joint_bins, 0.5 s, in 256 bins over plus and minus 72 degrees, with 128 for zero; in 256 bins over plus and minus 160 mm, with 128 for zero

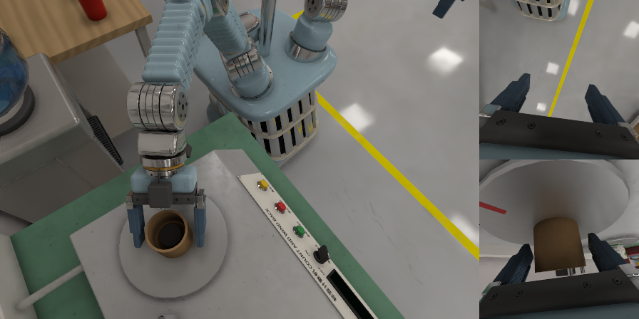R joints 25 4 -21 72 -6 45 -9, 435 -697 880, 54 -47 -70, 65 76 -1, 94. L joints -21 7 0 79 -19 101 19, 425 202 892, 0 0 -100, 0 100 0, 94. Torso joints 255. Camera 593 -679 1390, -34 30 -89, 66 75 0

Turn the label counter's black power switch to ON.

120 114 137 129 105 143 145 254 128 128 128 128 128 128 128 255 128
